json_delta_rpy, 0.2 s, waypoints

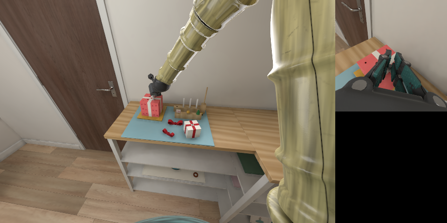R 857 -7 203, 80 21 -56, 26 -97 1, 11. Camera 137 -12 543, 81 -11 -58, -13 -99 0

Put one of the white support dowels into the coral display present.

{"arm": {"position": {"x": -0.8, "y": -0.1, "z": -22.3}, "grip": 0.09}}
